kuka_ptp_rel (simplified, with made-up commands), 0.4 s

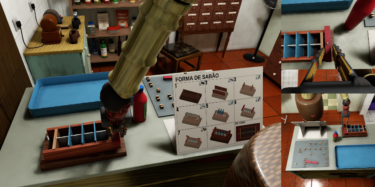R joints -47 18 51 86 -61 24 -63, 488 352 102, 40 -9 -91, -23 -97 -1, 32. Torso joints 268. Base. Camera -14 502 678, 71 -35 -61, -44 -90 1

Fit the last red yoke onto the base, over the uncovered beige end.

PTP_REL {A1 2.92, A2 -2.74, A3 -7.64, A4 6.78, A5 9.57, A6 1.40, A7 -10.11}
GRIP(35.4)
